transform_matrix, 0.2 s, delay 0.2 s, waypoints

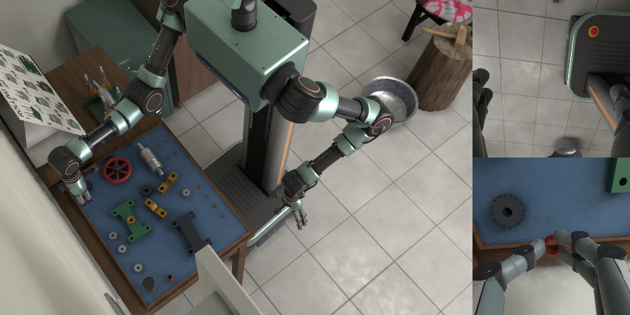R 619 -140 869, 4 3 -100, 9 100 3, 8, tips 0 -14 145, 12 10 146, -12 12 146. L 93 311 714, 0 0 -100, 0 -100 0, 126, tips 0 75 145, 12 -74 147, -12 -74 147. Base. Camera 719 670 2446, -32 -33 -89, -74 67 2
right matrix: -0.995 0.086 0.044 0.619 0.087 0.996 0.028 -0.140 -0.042 0.031 -0.999 0.869; gripper: 0.008; thumb: 0.000 -0.014 0.145; index: 0.012 0.010 0.146; middle: -0.012 0.012 0.146
left matrix: 1.000 0.000 -0.003 0.093 0.000 -1.000 -0.001 0.311 -0.003 0.001 -1.000 0.714; gripper: 0.126; thumb: 0.000 0.075 0.145; index: 0.012 -0.074 0.147; middle: -0.012 -0.074 0.147
base: 0.000 0.000 0.000

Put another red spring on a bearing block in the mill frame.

right matrix: -0.953 0.141 0.268 0.605 0.178 0.977 0.118 -0.155 -0.245 0.160 -0.956 0.969; gripper: 0.000; thumb: 0.000 -0.005 0.141; index: 0.012 0.003 0.144; middle: -0.012 0.005 0.143
left matrix: 1.000 0.000 -0.001 0.092 0.000 -1.000 0.000 0.310 -0.001 0.000 -1.000 0.714
